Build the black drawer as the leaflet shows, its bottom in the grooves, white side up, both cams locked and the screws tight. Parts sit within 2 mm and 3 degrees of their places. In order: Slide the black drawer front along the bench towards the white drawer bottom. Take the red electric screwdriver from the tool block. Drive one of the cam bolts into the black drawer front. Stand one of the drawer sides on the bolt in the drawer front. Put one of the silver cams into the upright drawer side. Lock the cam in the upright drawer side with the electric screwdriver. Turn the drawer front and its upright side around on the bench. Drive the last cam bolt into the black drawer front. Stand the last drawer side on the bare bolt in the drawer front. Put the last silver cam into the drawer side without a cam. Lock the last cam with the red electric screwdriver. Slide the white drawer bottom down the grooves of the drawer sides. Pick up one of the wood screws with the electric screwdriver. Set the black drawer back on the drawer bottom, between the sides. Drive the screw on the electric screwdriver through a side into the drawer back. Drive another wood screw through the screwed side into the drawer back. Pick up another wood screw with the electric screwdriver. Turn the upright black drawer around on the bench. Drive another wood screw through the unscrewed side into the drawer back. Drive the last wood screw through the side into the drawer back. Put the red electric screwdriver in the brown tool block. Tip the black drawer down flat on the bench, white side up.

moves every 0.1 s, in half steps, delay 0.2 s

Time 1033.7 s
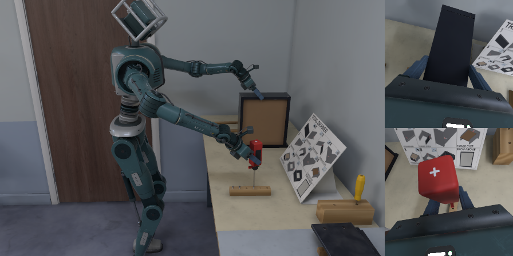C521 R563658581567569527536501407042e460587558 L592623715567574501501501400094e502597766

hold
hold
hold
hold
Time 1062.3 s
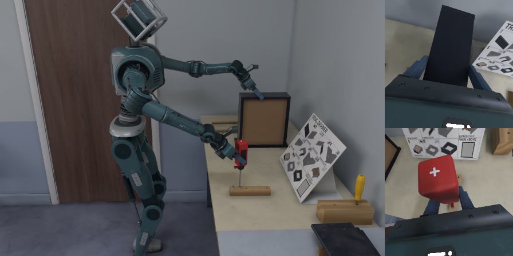C521 R548658580567569527536501407042e448582554 L592623715567574501502500400094e502597766

hold
R499512498
hold
hold
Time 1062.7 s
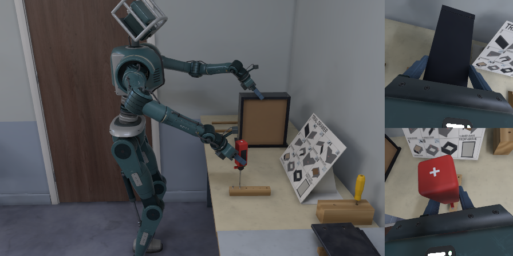C521 R548658581567569527536501407042e448582554 L592623715567574501502500400094e502597766

hold
hold
R499494498
R499474498
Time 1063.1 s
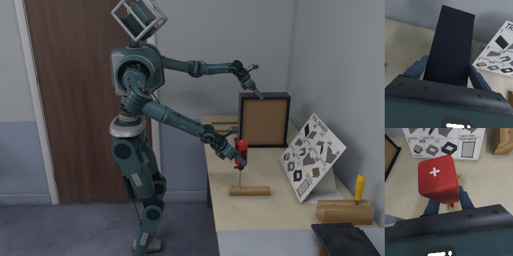C521 R548658581567569527536501407042e448582554 L592623715567574501502500400094e502597766

R500456500
R498446501
R500440500
R500436500
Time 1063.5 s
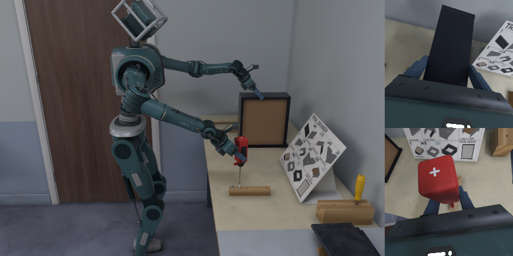C521 R548651581567570526536501407042e445580553 L592623715567574501501500400094e502597766

R500452500
R500474500
hold
R500496500
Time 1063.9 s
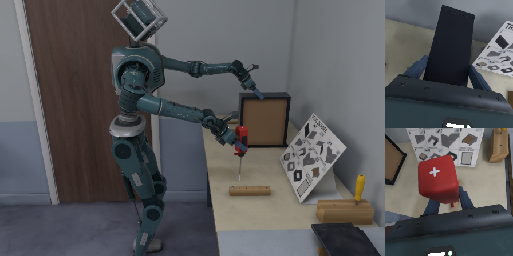C521 R548642580567570526536501407042e442579553 L592623715567574501501500400094e502597766

hold
hold
L499502498500502503515
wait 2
L500498503501500502500
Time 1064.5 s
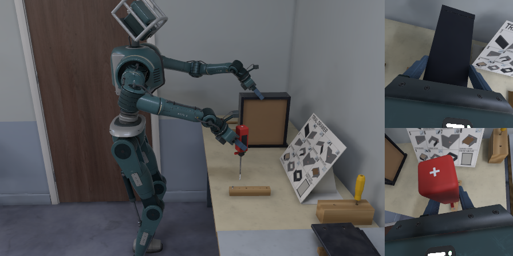C521 R548642580567570527536501407042e442579553 L592623715567574501501500400100e502597766

hold
hold
L500500500
hold
